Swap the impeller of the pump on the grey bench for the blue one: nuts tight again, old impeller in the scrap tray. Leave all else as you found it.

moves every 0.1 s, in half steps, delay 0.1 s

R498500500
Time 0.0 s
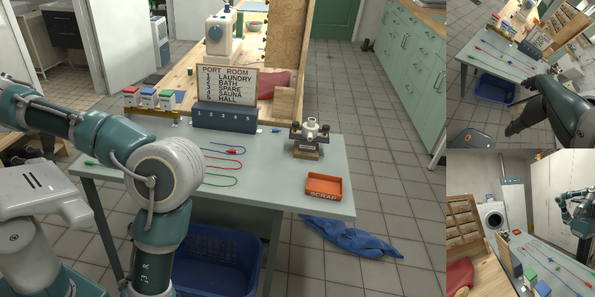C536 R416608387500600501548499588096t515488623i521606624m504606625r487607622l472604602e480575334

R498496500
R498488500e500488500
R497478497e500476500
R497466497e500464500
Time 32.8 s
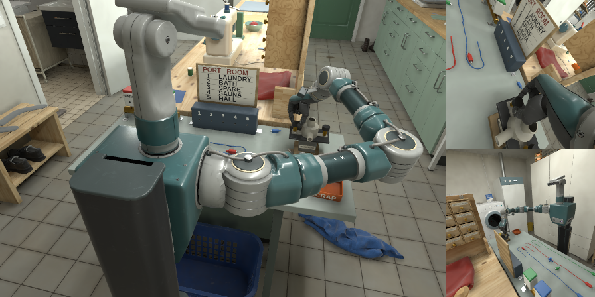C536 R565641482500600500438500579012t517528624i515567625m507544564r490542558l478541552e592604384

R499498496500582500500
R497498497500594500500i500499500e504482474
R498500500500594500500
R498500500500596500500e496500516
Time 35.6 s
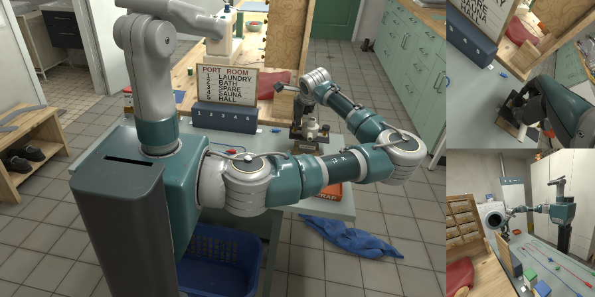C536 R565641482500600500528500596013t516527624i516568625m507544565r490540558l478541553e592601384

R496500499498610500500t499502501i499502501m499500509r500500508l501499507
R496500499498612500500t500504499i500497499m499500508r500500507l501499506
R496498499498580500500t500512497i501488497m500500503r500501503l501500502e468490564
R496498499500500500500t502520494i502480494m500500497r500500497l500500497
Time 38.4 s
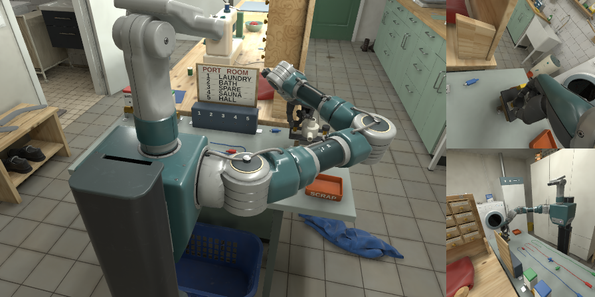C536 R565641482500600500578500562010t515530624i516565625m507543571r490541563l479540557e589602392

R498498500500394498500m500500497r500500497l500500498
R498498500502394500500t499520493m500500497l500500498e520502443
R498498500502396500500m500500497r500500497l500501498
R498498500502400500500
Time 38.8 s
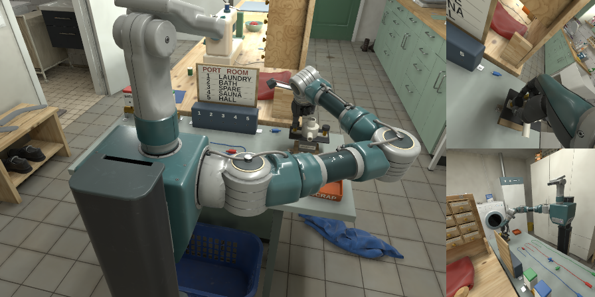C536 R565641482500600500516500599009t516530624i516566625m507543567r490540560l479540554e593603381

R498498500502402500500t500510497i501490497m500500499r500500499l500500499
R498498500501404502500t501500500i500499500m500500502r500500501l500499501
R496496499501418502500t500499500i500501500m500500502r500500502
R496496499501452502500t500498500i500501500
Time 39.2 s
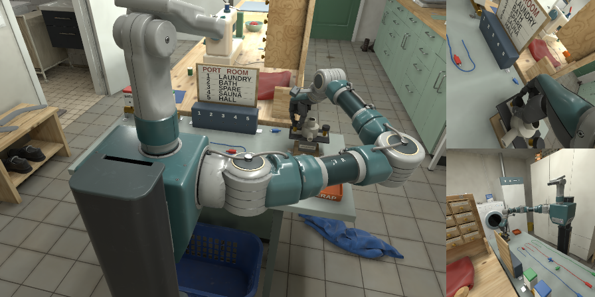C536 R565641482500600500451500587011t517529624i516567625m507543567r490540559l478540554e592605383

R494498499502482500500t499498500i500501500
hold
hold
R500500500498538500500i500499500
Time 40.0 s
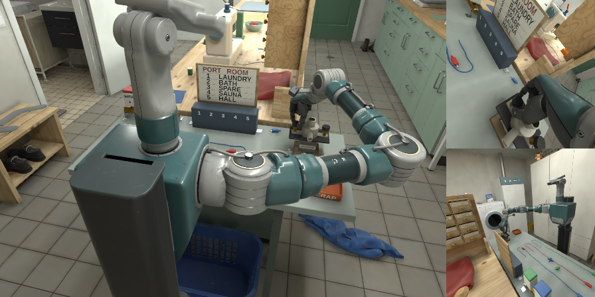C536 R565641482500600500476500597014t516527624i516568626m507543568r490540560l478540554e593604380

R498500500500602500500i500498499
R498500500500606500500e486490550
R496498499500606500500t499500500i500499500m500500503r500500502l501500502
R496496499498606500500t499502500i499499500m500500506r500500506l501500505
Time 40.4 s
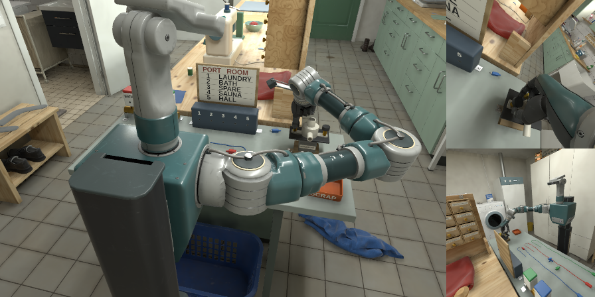C536 R565642482500600501545500589013t516527624i516567625m507543568r490540560l478540554e591603385

R497498497498604500500t500510497i500492498m500500504r500500504l500500503
R496498499498552500500t501518495i502483495m500500499r499501499l500501499
R498500500498472500500t503521493i503481494m500500497r500500497
R500498498500412500500m500500497r500500497
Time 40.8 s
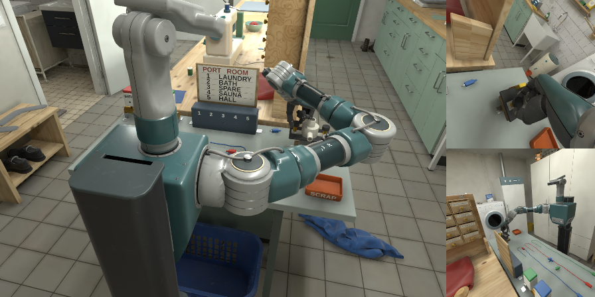C536 R565641483500600501587500549010t514529624i516565625m507543571r490541563l479540557e587602396

R499498498500390500500t504521494m500500497r500500497l501501498e536498418
R498498500502390500500m500500497l500501498
R496498499502394500500t501520494m500500497r500500497l500500498
R496498499502398500500m500500497r500501497l500500498
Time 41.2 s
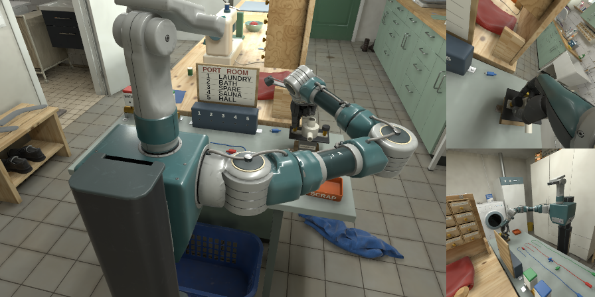C536 R565641482500600500532500595010t516530624i516565625m507543567r490541560l479541554e592603382

R496498499502400500500
R496498499502402500500t501514496i501486496r500500499
R496498499502404500500t501504499i501496499m500500501r500499501l500500501
R496496499502408500500t500499500i500501500e489506537
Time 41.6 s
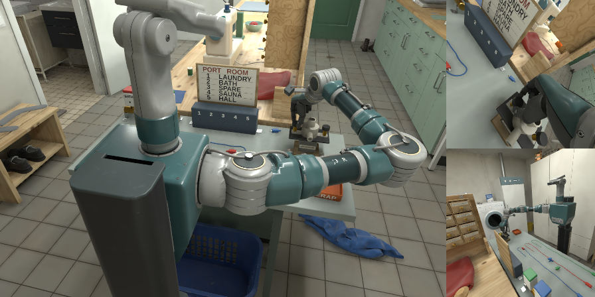C536 R565641482500600500464500593010t515530624i515566625m507543565r490541558l478541552e592605382

R496496499502464500500t500499500i501501500
R497498497500536500500t500498500i500501500
R497498495500584500500
R497498497500596500500
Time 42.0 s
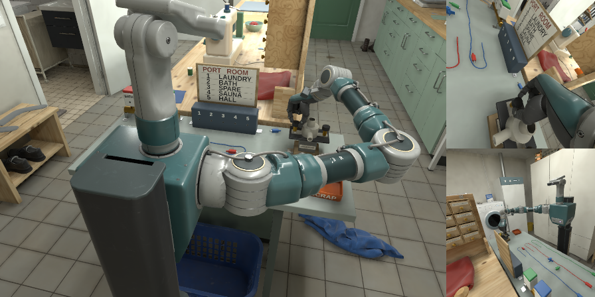C536 R565641483500600500449500586013t515527624i516567625m507543566r490540559l478541553e592604383

R496500499500596500500i500499500
R498500500500598500500
R498500500500602500500e490490535
R496500499498606500500
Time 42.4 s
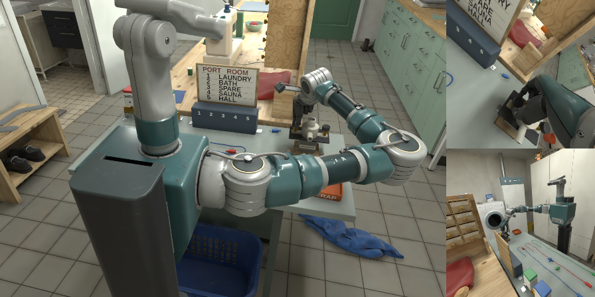C536 R565641482500600500514500599014t515527624i516568625m507543566r490540559l478541553e593603381

R496498499498608500500t500502500i499498500m499500508r500500507l501498506
R496500499498610500500t500503499i500497499e464492584
R497498497500598500500t501512497i501489497m500500504r500500504l500499503
R497498497500526500500t502519494i502482494m500500497r500500498l500500498
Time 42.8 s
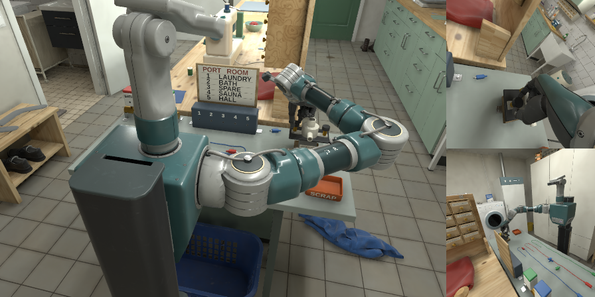C536 R565641482500600501583500555012t514528624i516566625m506543573r490540565l479539559e586600398

R499498498498446500500t503520494i503481494m500500497
R501498496500400500500i503481494m500500497r500500497l501501497
R499498498500390498500t502517495i503484495m500500497r500500497
R498498500502392499500t501519494i502482494l501501498
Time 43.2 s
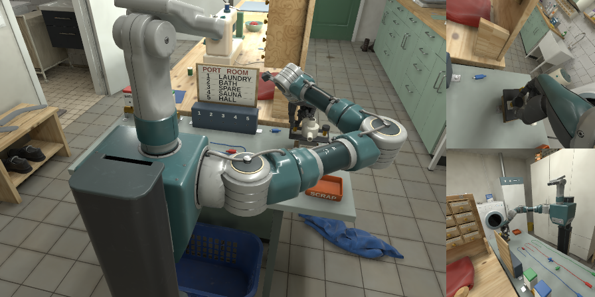C536 R565641482500600500559500581010t516529624i516565625m506543569r491540561l479540555e591602387

R498498500502396500500m500500497r500500497l500500498
R498498500502398500500m500500497l500500498
R498496500502400500500r499501498l500500498e505498487
R496496499502402500500t500510498i502490498m500500499l500500499
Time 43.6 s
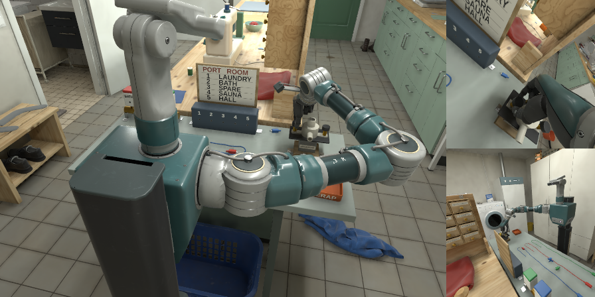C536 R565641482501600500490500599009t516530624i515565625m506543565r491540558l479540553e593603380

R496496499501404502500t501500500i500499500m500500502r500500501l500500501
R496496499501424502500t500499500i500501500
R496498499501492502500t500498500
R497498497500558500500
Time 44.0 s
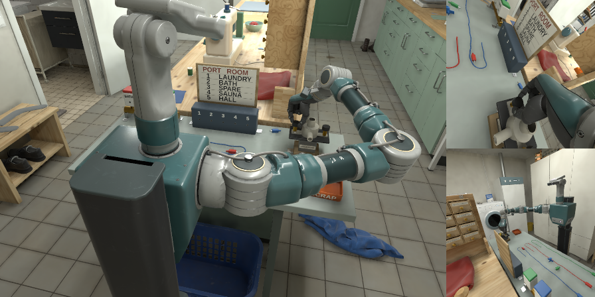C536 R565641483500600500438500579012t517528624i515567625m506543566r490540559l479540553e592605384

R497498495498592500500
R499498498500598500500e506484485
R498500500500598500500
R498500500500600500500i500498499
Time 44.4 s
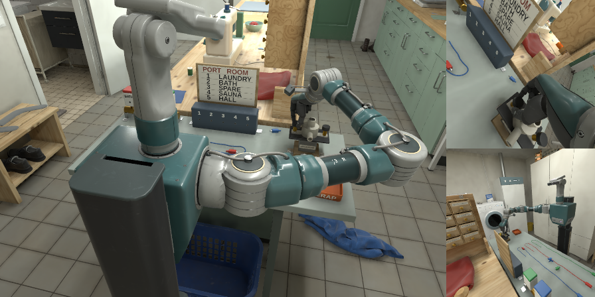C536 R565641482500600500495500600013t516527624i515568625m506543567r490540559l479540554e593602380

R496500499500602500500
R496498499500608500500
R496498499498610500500t499500500i500502501m500500508r500500507l500499506e469486577
R496500499498612500500t499507498i501495499m500500507r500500506l500499505
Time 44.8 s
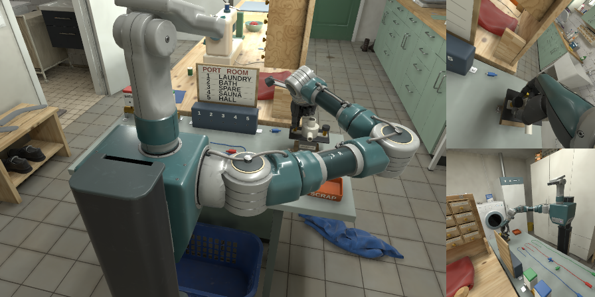C536 R565641482499600501563499577013t516527624i515567624m506543567r490540559l479540554e589600391

R496498499498572500500t500515496i502487497m500501502r499501502l500500502
R496500499498490500500t502521494i503481494m500500497r500500497l501501497
R500498498500422500500r500500497
R501498496500394500500t504520494i503482494m500500497r500500497
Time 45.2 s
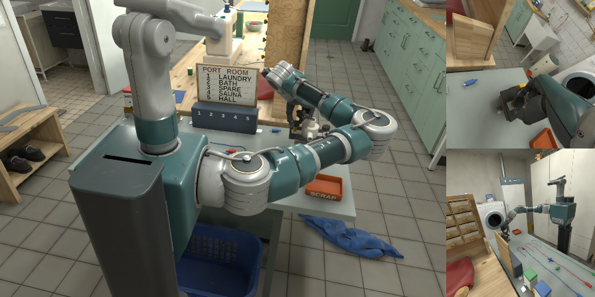C536 R565641483500600500580500560010t514529624i516565624m506543570r490540562l479540556e588600393

R499498498500390500500m500500497r500500497l500500498
R498498500502392500500t501519494m500500497l500500498
R496498499502396500500m500500497r500501497l500500498
R496498499502400500500
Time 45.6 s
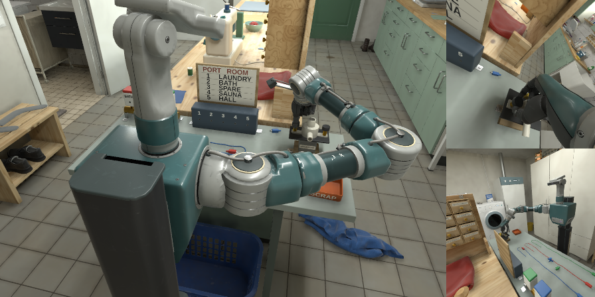C536 R565641482500600500518500598009t516530624i516565625m507543567r490540559l479540553e593603381

R496498499502402500500t501515496i502485496m500500498l500500499e502500499
R496498499502402500500t501506499i501494499m500500501r500499500
R496496499502404500500t500499500i501500500r500499501l500500501
R496498499501450502500t500498500i500501500
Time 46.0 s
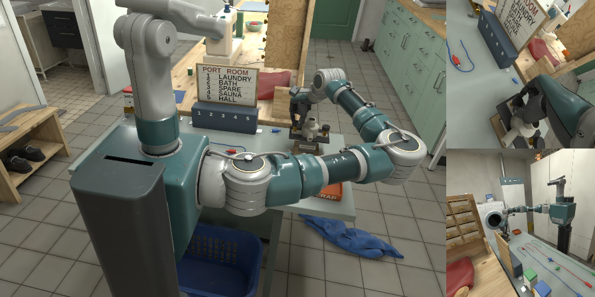C536 R565641482501600500459501591010t516530624i516566625m507543565r490541558l478540552e592603381

R496498499502524500500r500500501
R497498495500576500500
R497498495500594500500e508484473
R498500500500596500500
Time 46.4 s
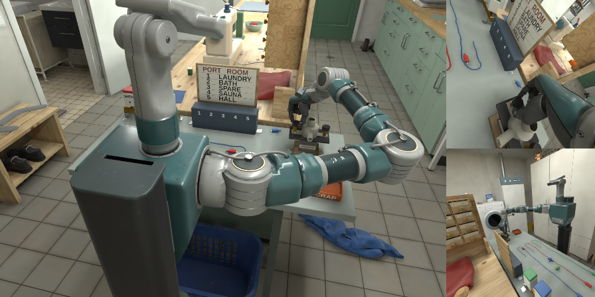C536 R565641482500600500468500595013t516527624i516568625m507543566r490540559l478540553e593602380

R498500501500600500500
R498500500500602500500i500498499e493506531
R496498499500604500500
R496500499498608500500t499499500i499500500m500500508r500500507l501499506
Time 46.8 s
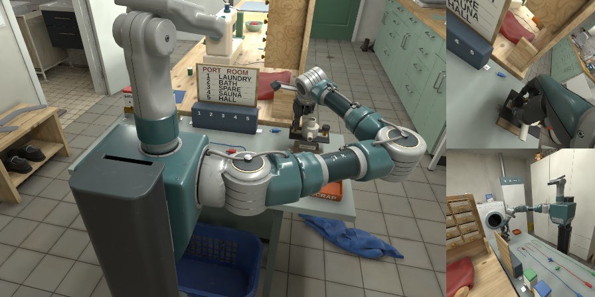C536 R565641482500600501537499593013t516527624i516567625m507543566r490540559l478540553e591602385

R496498499498610500500t500505499i500497500
R497498497498606500500t501513497i501490498m500501503r499500503l500500502
R497498497498544500500t502521494i503482495m500500497r499500497l500500498
R496498499500464500500t503520494r500500497e515498473
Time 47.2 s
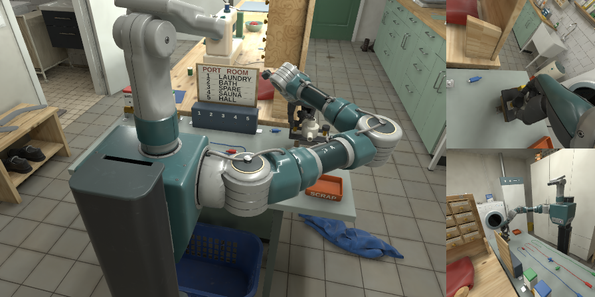C536 R565641482500600501589500546010t514529624i515566625m507543572r490540564l479539558e586602399

R499498498500410500500t505521494i503482494m500500497r500500497l501501498
R499498498500396500500m500500497r500500497l501501498
R498498500500394500500t502520493m500500497l501501498
R496498501502394500500m500500497r500501497l500500498e520504443
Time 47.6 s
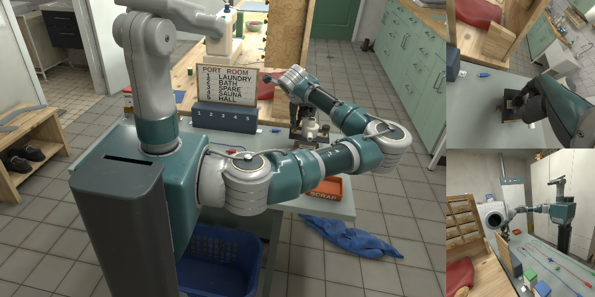C536 R565641482500600500549500587009t516530624i516565625m507543568r490540560l479540555e591603385

R496498501502398500500
R496496499502402500500t502519494m500500498l500500498
R496496499502402500500t501509498i501491498m500500499l500500499
R496496499502404500500t501500500i500499500m500500501r500499501l500500501
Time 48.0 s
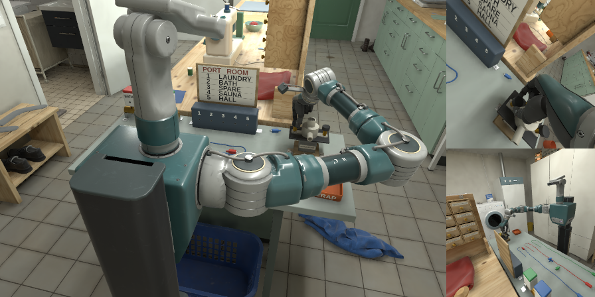C536 R565641482500600500480500598009t515530624i516566625m507543565r490541558l479540553e593604381

R494496499504420501500t500499500i500501500
R494498499504456501500t500499500i500501500
R497498497
R499498498500498498500
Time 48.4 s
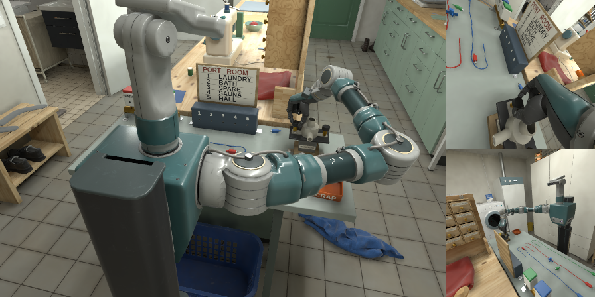C536 R565641483499600501440499580013t515527625i516567625m507543566r490540559l478540554e592606384

Ri500499500
hold
hold
R499500498498538500500t499502499e507488481
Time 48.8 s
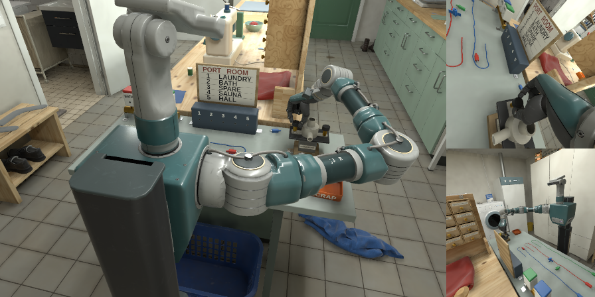C536 R565641482500600501439499580013t515527624i516567625m507543566r490540559l478540554e592606384

R499500498498576500500
R497498495500594500500
R497498497500594500500
R498500500500598502500t501500500i501498499
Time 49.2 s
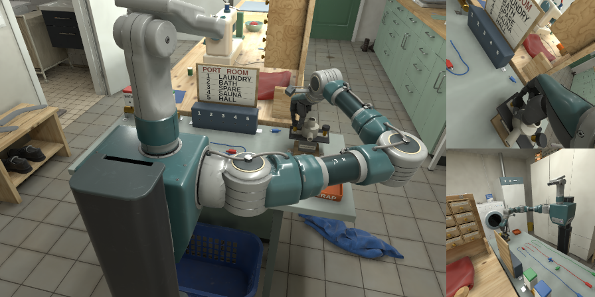C536 R565641482500600501485499599012t514528624i516568625m507543566r490540559l478540554e593603380

R498500500500602502500
R496500499500606500500i500497499
R494498499498606500500t501498500i499502500m500500503r500500502l501499502e476490568
R496500499498606500500t501507499i500495499m500500507r500500506l501499505
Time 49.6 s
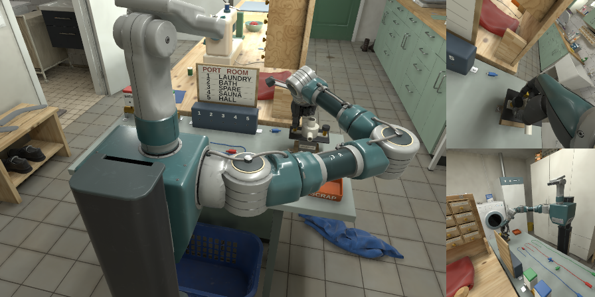C536 R565641482500600501553499585013t515527624i516567625m507543566r490540559l478540554e591602385

R496498499498604500500t501515496i501488497m500501504r500501503l501500502
R497500497498554500500t502521494i502482495m500501498r500501499l500501498
R499500498498476500500m500500497l501500497
R501498496500418500500t505519494i503482494m500500497r500500497l500500498
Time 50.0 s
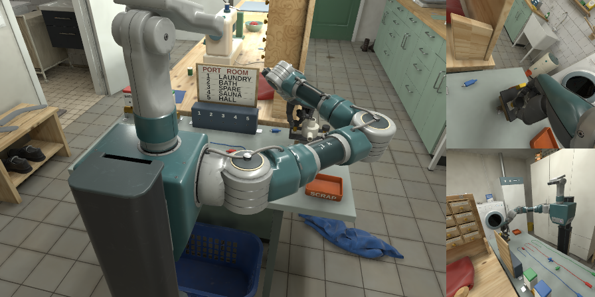C536 R565641483500600501584500554010t513529623i515565624m507544568r490541561l479540555e587602396

R500500498500398500500m500500497r500500497l500501498
R498500500500394500500l500501498
R496498499500392500500t500519494m500500497r500501497l500501498
R496498499502396500500e514498456
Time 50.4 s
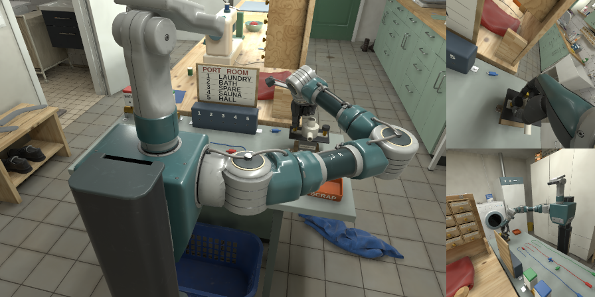C536 R565641482500600499526500596010t516530624i516565624m507544565r490541558l479541553e592603383

R496498499504400501500
R496498499502402500500t501510497i501490497
R496498499502404500500t501501500i500499500m500500501r500500501
R496498499501426502500t501499500i500501500
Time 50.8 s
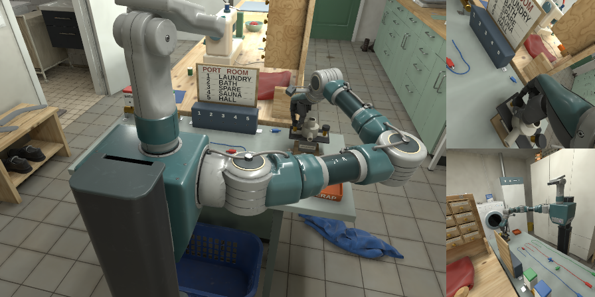C536 R565641482501600500459500591011t515529624i515566625m507544564r491541557l478541552e592604382

R496498499501492502500t501499500
R499500498500556500500e507488477
R497498495500590498500
R497498497500596500500
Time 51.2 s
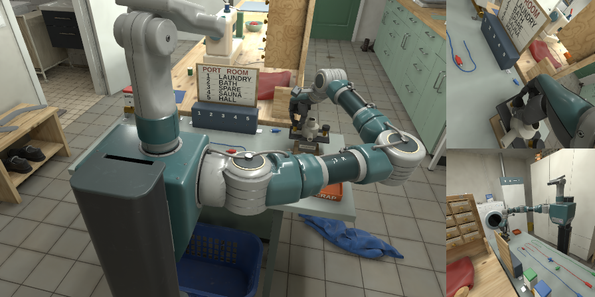C536 R565641482500600500479500598013t516528624i516567625m507544565r491541558l478541552e593603380

R498500500500596500500
R498500500500598500500
R496498499500600500500e485492548
R496498499498600500500t499502500m499500509r499499508l500498508
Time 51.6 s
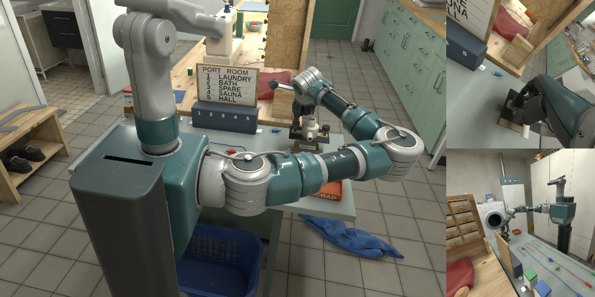C536 R565641482500600501546499589013t516528624i516568625m507544565r491541558l478541552e591601385

R496498499498600500500t500510498i501492498m499500507r499499506l501498506
R496498499498594500500t501518495i502484496m500500502r500500502l500500502e466494574
R496496499500560500500t503520494i502482495m500500497r500500497l501501497
R496492499500518500500t504520494r500500497
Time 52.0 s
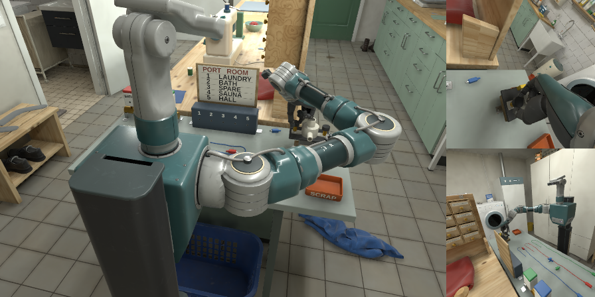C536 R565641482500600501587499550010t513529624i516565624m506543570r490541563l479540557e587600396

R499492498500466500500t505521494i502483495m500500497r500500497l501501498
R499494498500426500500m500500497r500501497l500500498
R499494498500406500500m500500497l500500498
R498494500500400500500e525502430
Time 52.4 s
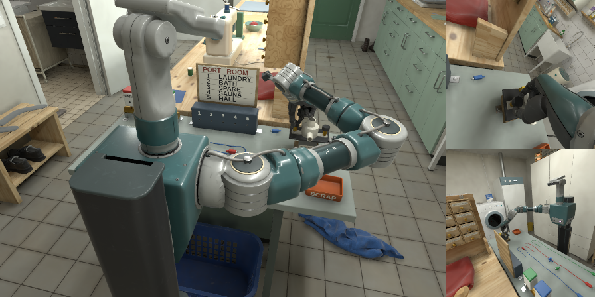C536 R565641482500600500562500578009t516530624i515566625m506543566r490541559l479540553e590601389

R498494501500400500500t501519494i503481494m500501498r500501498l500501498
R498498500502400500500
R498498500502402500500
R498498500502404500500t501517494i503483494m500501498r499501499l500501499
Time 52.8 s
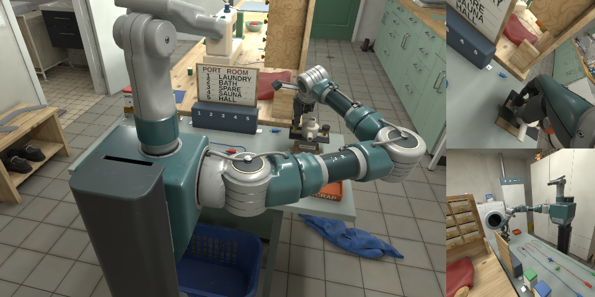C536 R565640482501600500497500600010t516530624i515566625m506544564r490542557l478541551e593602380

R496498499502404500500
R496498499502408500500e494506527
R496496499504434501500t500519493i503482494
hold
